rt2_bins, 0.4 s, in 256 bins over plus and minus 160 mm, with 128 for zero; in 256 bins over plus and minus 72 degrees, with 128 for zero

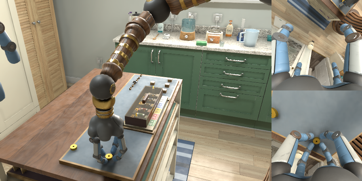R 520 174 37, 0 0 -100, -100 0 0, 35, tips 0 -28 179, 28 0 179, 0 27 178, -28 0 179. L 522 555 510, 0 0 -100, 0 -100 0, 195, tips 0 110 179, 110 0 179, 0 -110 179, -110 0 179. Base. Camera 92 719 664, 44 -77 -46, -87 -48 -2

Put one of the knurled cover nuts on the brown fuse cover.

0 128 128 128 128 128 128 220 128 131 128 125 128 128 128 125 128 133 128 128 128 128 128 128 128 128 0 128 128 128 128 128 128 128 128 128 128 128 128 128 128 128
